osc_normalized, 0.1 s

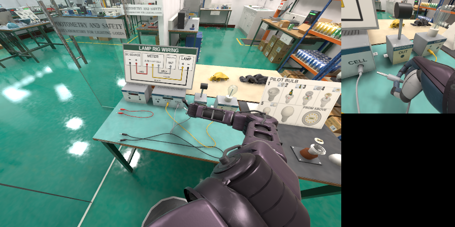R 477 -450 878, 53 11 -84, 1 -99 -12, 2, tips 15 28 90, 16 47 91, 5 38 53, -9 35 47, -18 35 43. Base. Camera 115 -49 1439, 56 -39 -74, -57 -82 0

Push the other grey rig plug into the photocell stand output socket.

[-0.034, -0.006, 0.016, 0.080, -0.005, -0.074, 1.00, 0.007, 0.013, -0.006, 0.006, -0.012, -0.012, 0.000, 0.000, 0.000, 0.000, 0.000, 0.000, 0.000, 0.000, 0.000, 0.000, 0.000, 0.000]
